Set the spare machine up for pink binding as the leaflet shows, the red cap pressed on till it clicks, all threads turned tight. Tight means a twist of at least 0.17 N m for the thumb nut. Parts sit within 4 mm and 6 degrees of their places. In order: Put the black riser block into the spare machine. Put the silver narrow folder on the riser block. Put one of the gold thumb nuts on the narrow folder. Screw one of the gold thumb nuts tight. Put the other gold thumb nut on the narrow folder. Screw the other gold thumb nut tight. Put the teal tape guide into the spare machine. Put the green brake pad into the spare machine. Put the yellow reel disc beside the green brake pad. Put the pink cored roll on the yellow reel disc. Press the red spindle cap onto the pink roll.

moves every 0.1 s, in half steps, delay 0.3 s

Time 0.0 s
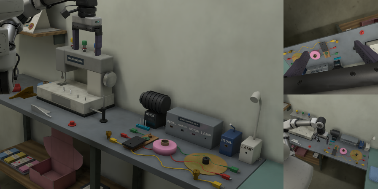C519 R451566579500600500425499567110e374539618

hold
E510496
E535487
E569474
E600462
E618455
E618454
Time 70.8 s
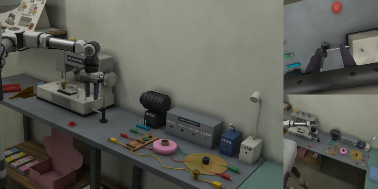C519 R449638652499600501420499561043e357573666

R592520422500496500500
R592518422500496500500
R595516422
R596516424500498500500
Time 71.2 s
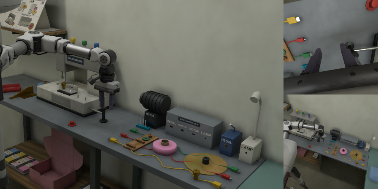C519 R468643635499600501418499557046e379576663

R596514426
R597510429
R592508434
R584506442
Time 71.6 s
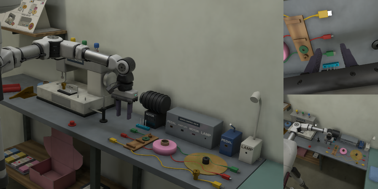C519 R489646618499600501417499555046e403579654

R563504458
R542500474
R521500490
hold
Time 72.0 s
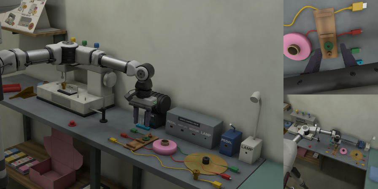C519 R507648604499600501417499555046e422581639

R501500501
hold
B500500499
B501495491
B503486478
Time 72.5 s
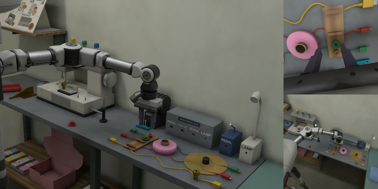C519 R511648602500600501417499555046e427582634

B505476463
B506469453
B506466448
B506468450
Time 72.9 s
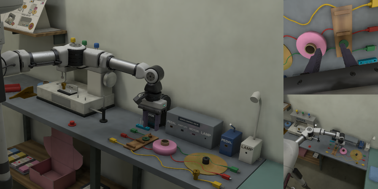C519 R518647593500600501419500559046e432582631

B505473458
B504481470
B502491485
hold
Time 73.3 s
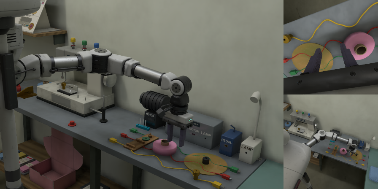C519 R540648561500600501429499570046e460582611

hold
hold
hold
hold
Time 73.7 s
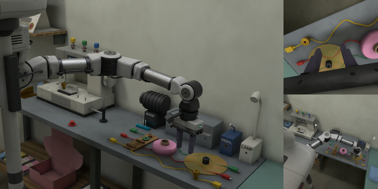C519 R545648552500600501432499573046e470582602

hold
R507502488500494500500
R515504474500484500500
R524504456499474502500
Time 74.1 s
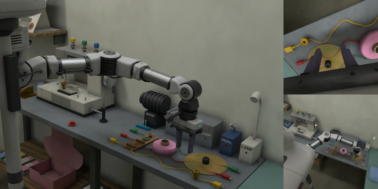C519 R545648552500600501432499573046e469582602

R533500445499468502500
R538500437500466500500
R536504440501466498500
R526512457501472498500
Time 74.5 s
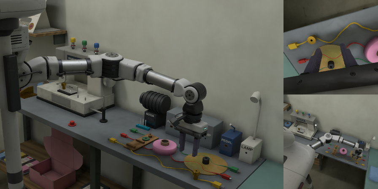C519 R548648545499600500422499563046e472582596

R514516476499480497500
R508512491498490499500
R502504497500496500500
hold
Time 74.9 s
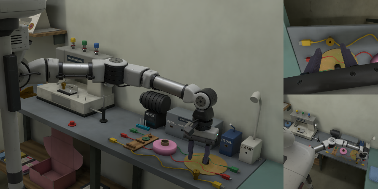C519 R555650534499600500410499544046e477584581

R500498500
R502500501
R499514502
R496528502
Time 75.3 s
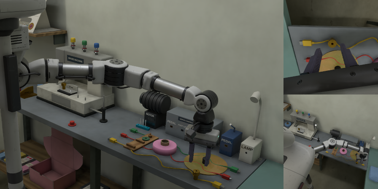C519 R555651533500600500409500541046e477585579

R495536501
R496536500501500498500
R496532500
R497524501500502500460
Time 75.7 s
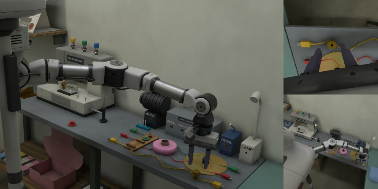C519 R555654534500600500409500541046e477586579

R499516502500502500460
R500508500500500500460
hold
R500500500500500500460
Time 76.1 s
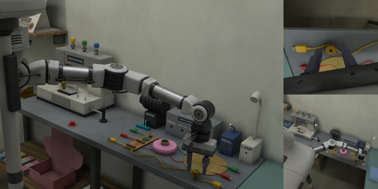C519 R554660534500600501409500542046e477589580

hold
hold
hold
hold
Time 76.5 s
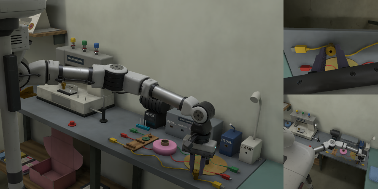C519 R554661534500600501409500542023e477590580

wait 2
R500482500
R495464504
R479446523
R457440544
R438442568
R428450581
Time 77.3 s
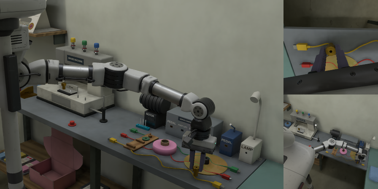C519 R553656535500600501409500542023e477588581

R422456586497500501500
R419460589
R419464591
R419468591
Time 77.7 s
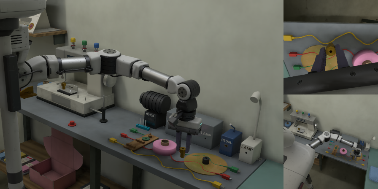C519 R540645549501600501409501542023e470580602

R419470591
R418472593
R418474593
R418476593
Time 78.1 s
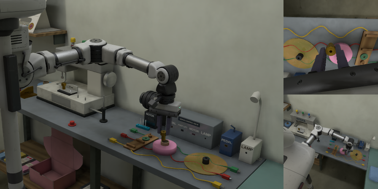C519 R524638568501600500409501542023e454574623

R418476593
R420476594
R420478594500500500500
R418482593e388500535
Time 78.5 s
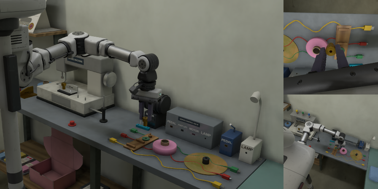C519 R506633588501600500409500542023e434570639

R419482591
R421482593
R422482595
R420484594
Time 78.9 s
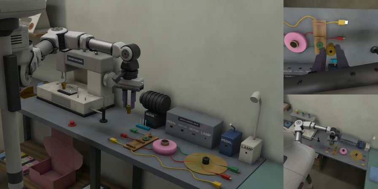C519 R489628608501600500409501542023e410568648

R420486594
R421486593
R420488594
R420488594
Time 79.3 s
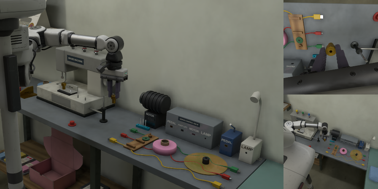C519 R472625628501600500409501542023e386568651

R422490595
R422490595
R422492595
R422494595503498499500
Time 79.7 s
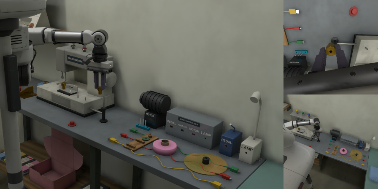C519 R455622648500600499409501542023e366569648

R421498597
R419500596
R421502597
R423506596
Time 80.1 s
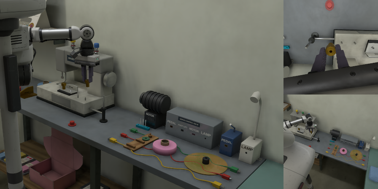C519 R438621669501600500409501541023e352570644

R430512589
R438518579
R458522559
R478522536
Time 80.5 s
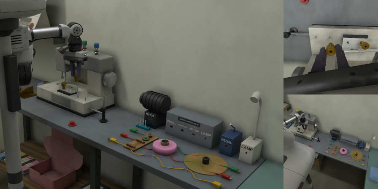C519 R422622689501600499409501541023e345572640

R492514516
hold
R500500500
hold
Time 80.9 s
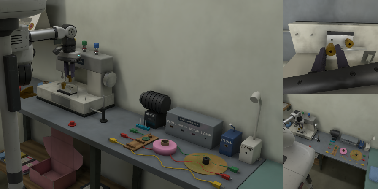C519 R414626700501600500409501541023e344575640

R500500500500494500500
R502506501500460500500
R502514501500422500500
R502518501500404500500
R502518501500400500500
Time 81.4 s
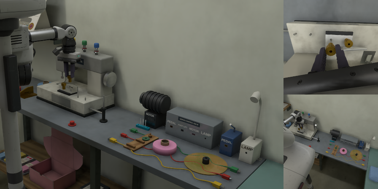C519 R413626700501600500408501540023e344575640

R502516501500400500500
R503516502500400500500
R503518502498400499500e503508502
R502518501498400499500e506512506
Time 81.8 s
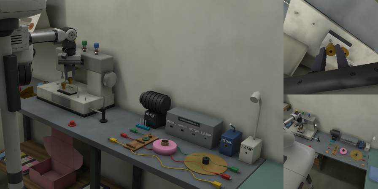C519 R414630701500600501403500478023e344575640

R501518503500400500500
R501516503500406500500
R500514500500440500500
R502508501
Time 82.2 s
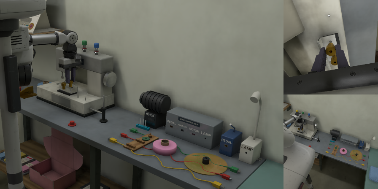C519 R414634701500600500443500418023e345577641

R501508498
R501510498500500500500
R500510500
R500508500
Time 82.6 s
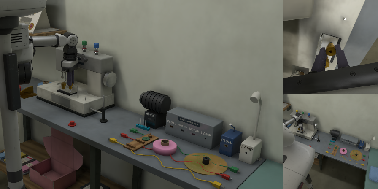C519 R414636701499600501484501401023e345577641

R500506500
hold
hold
R501500498499548502500
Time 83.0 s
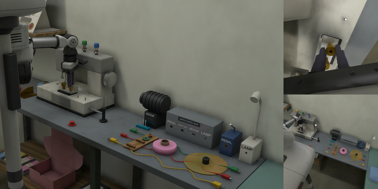C519 R414638701499600501484501401024e345578641

R501500498499596502500
R501500498499618502500
R501500498499618502500
R501500498499618502500
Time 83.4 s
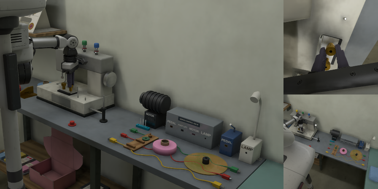C519 R414639702499600501472501404023e346578641

R501500498499618502500
R501500498499618502500
R503500499499618502500
R503500499499618502500e502510501
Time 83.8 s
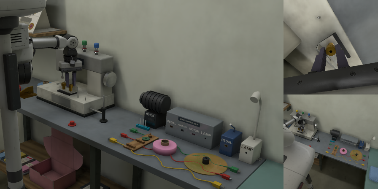C519 R414639701499600501409499458023e345578641

R503500499499612502510
R503500499500572500509
R503500499500522500500
R503500499500458500500
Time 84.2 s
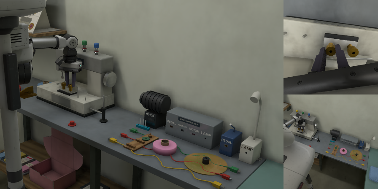C519 R414639701499600501409499542023e345579641

R501500498501408498500
R500500500501384498500
R500500500498382499500
R500500500498382499500
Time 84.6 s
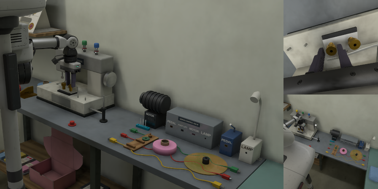C519 R414639701499600501419499559032e346579641

R500500500500380500500
R500498500500380500500
R500498500501382498500
R499500502501382498500
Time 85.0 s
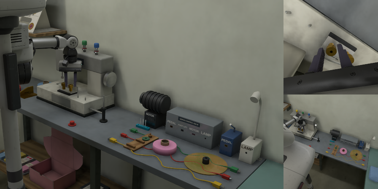C519 R414639701499600500402499478032e345579641

R498500499498388499485
R500500500498428499500e500506500
R500500500500480500500
R500502500500542500500
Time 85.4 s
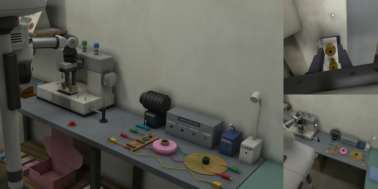C519 R414639701499600501454501411032e345578641

R499500497499592502500
R499500497500616500500
R499500497499620502500
R499500497499620502490
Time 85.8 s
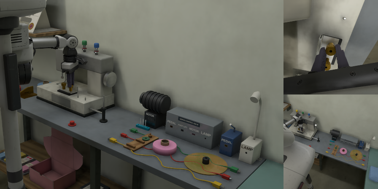C519 R414639702500600501472501404024e345578641

R499500497502620501500
R501500498502622501500
R501500498499622502500
R501500498499620502500
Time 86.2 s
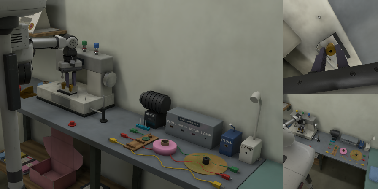C519 R414639701500600501410500457023e345579641

R501500498501612503500
R501500498502574501500
hold
hold
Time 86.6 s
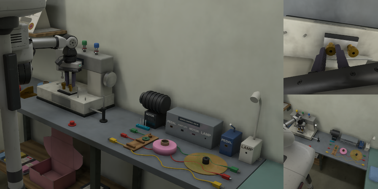C519 R414639701500600501409499541023e345579641

hold
R501500498500502500510
R501500498500496500509
R501500498500456500500e500504500
R501500498500410500500
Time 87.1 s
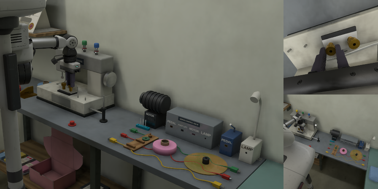C519 R414639701500600501426499568023e345579641

R501498498500386500500
R500498500498382499500
R500500500498382499500
R500500500500380500500e498504499
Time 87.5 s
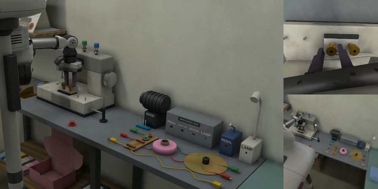C519 R414639701499600501405499531033e345579641

R500500500500380500500
R500500500501382498500
R500502500499382497500
R500500500498388499485
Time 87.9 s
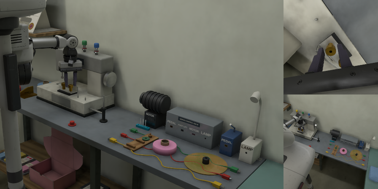C519 R414639701499600501415499447032e345579641

R499500502500428500500
R499500497500480500500
R499500497500542500500
R499500497499592502500
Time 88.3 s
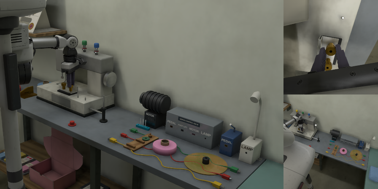C519 R414639702500600501479501402024e345578641

R498500499499616502490
R498500499501620503500
R498500499501620503500
R498500499501620503500
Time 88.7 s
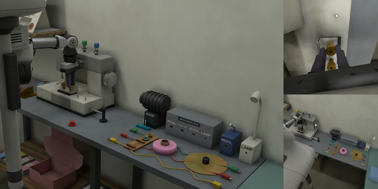C519 R414639701500600501444500417024e345578641

R500500500499618502500
R500500500499618502500
R500500500502620501500e498506499
R500500500502612501510
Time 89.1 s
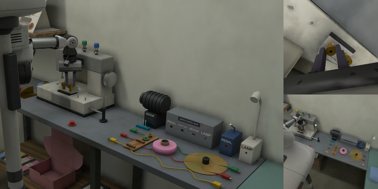C519 R414639701500600501401500489024e345578641

R503500499502572501508
R503500499500520500500
R501500498500458500500
R499500502500408500500
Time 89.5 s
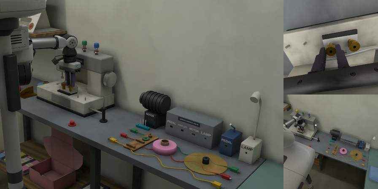C519 R414639701500600501424499565024e345579641

R499500502500386500500
R500498500500382500500e500500500
R500498500500382500500
R500500500498380499500
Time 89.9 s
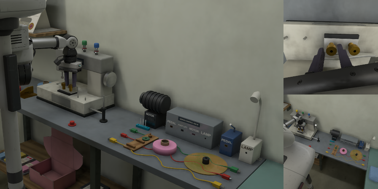C519 R414639701500600501405499531032e345579641

R500502500498380499500
R500500500500382500500
R500500500500382500500
R500500500501388498485
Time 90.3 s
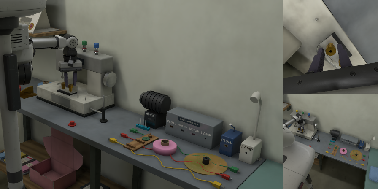C519 R414639701499600500415500447032e345579641

R500500500501428498500
R500500500500480500500e497508498
R500500500500542500500
R500500500500590500500
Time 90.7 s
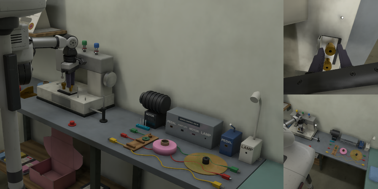C519 R414639701499600501480501402032e345578641

R499500497499614502500
R499500497499620502500
R499500497499620502500
R499500497499620502490
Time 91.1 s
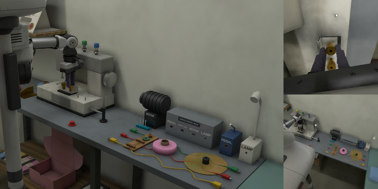C519 R414639702500600501445501417024e345579641

R501500498499620502500
R501500498501620503500
R501500498501620503500
R501500498501612503510
